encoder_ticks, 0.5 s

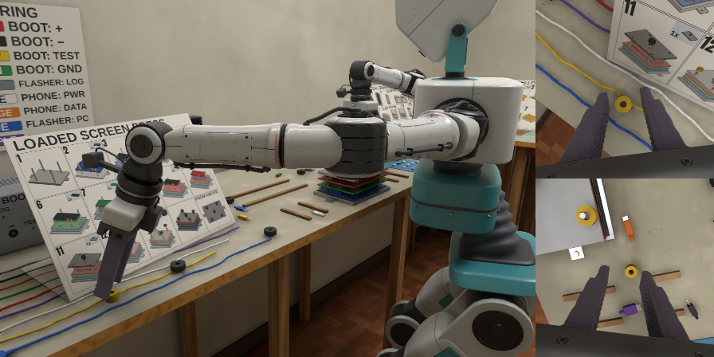R joints 104 59 -85 126 106 -99 18, 346 -230 97, 0 1 -100, 77 -64 0, 40. L joints 99 69 -102 55 -89 68 9, 549 660 32, 34 15 -93, 40 -91 0, 40. Torso joints 280. Base. Camera 41 1080 390, 42 -86 -28, -90 -44 -1
3233,2723,1083,3480,3259,917,2253,40,3180,2838,892,2671,1034,2823,2155,40,280,0,0,2048

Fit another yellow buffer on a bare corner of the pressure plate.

3181,2776,1044,3507,3183,961,2213,40,3161,2841,890,2672,1040,2803,2155,16,280,0,0,2048
